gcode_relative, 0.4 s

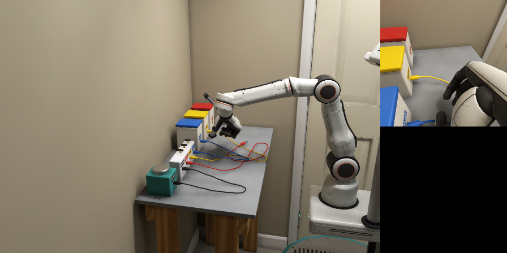R 637 -88 919, 47 -14 -87, -49 -86 -13, 16, tips 24 40 155, 25 92 157, 9 62 104, -14 57 93, -31 55 84. Base. Camera 282 1539 1624, 27 -89 -36, -96 -27 -4

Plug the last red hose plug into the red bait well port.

G91 G1 X-32.5 Y-12.3 Z-4.9 A-1.7 B1.0 C-15.9 S15.4
M100 (middle) -1.0 -0.9 1.1
M100 (little) 0.6 -0.3 1.0
